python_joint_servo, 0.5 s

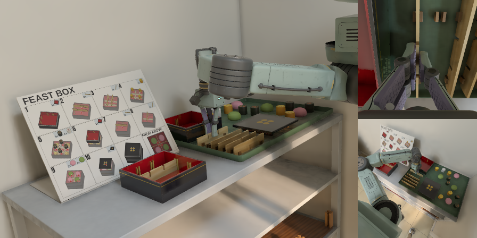R joints -73 101 86 117 -102 -88 45, 647 98 38, 0 0 -100, -100 0 0, 3. Torso joints 619. Base. Camera -222 1027 458, 71 -64 -28, -69 -72 -10
arm.servo_j([-1.268, 1.767, 1.509, 2.039, -1.775, -1.532, 0.792])
arm.gripper.move(0.003)
torso.move(0.619)
base.move(0.000, 0.000, 0.000)

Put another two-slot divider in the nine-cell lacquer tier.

arm.servo_j([-1.269, 1.780, 1.480, 2.032, -1.799, -1.554, 0.796])
arm.gripper.move(0.000)
